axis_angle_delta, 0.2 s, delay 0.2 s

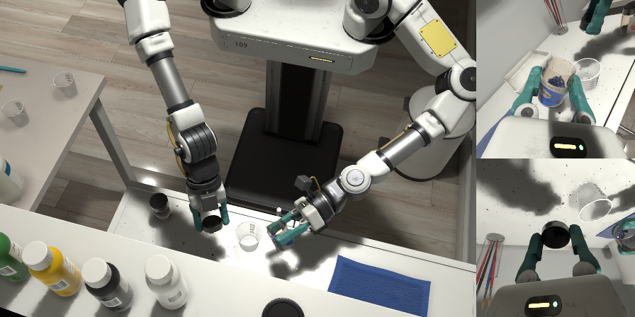R 593 -57 117, 39 21 -90, -53 85 -3, 40. L 581 86 108, 70 -68 -23, -64 -44 -63, 39. Camera 951 138 1029, -49 -17 -86, -28 96 -3

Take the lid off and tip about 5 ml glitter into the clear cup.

right position: 2.5 -6.8 -2.6; rotation: -0.21 -0.79 -0.57 3.9; gripper: 3.1
left position: 1.3 -1.9 0.2; rotation: 0.74 -0.51 0.44 17.9; gripper: 0.1
